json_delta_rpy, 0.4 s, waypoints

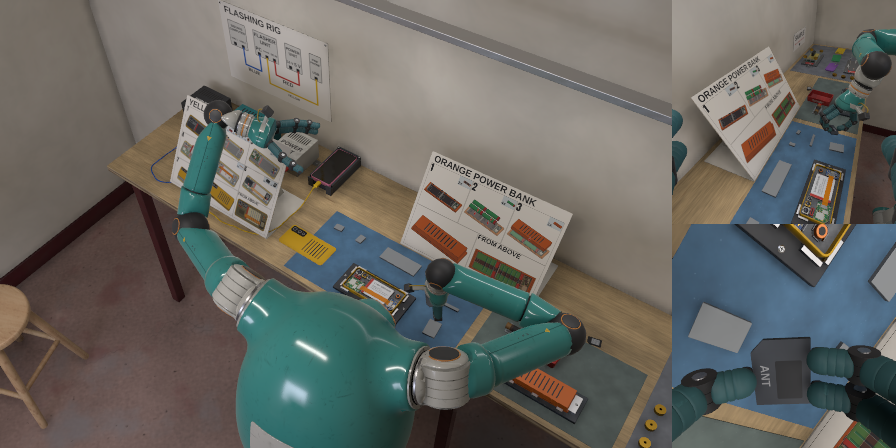R 378 -96 95, 32 13 -94, 81 48 34, 29, tips 0 -25 130, 12 21 131, -12 21 131. L 440 308 422, 24 -92 -30, -97 -24 -4, 126, tips 0 75 145, 12 -74 147, -12 -74 147. Base. Camera -651 -401 1609, 57 33 -75, 47 -88 -3

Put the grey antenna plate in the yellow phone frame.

{"right": {"position": {"x": -2.0, "y": 146.0, "z": -13.5}, "rotation": {"roll": 7.1, "pitch": 10.3, "yaw": -20.0}, "grip": 0.12, "thumb": {"thumb_x": 0.0, "thumb_y": 5.9, "thumb_z": -2.4}, "index": {"index_x": 0.0, "index_y": -4.8, "index_z": -1.7}, "middle": {"middle_x": 0.0, "middle_y": -4.8, "middle_z": -1.7}}, "left": {"position": {"x": 0.2, "y": 0.2, "z": -0.4}, "rotation": {"roll": -0.1, "pitch": 0.0, "yaw": 0.0}}}
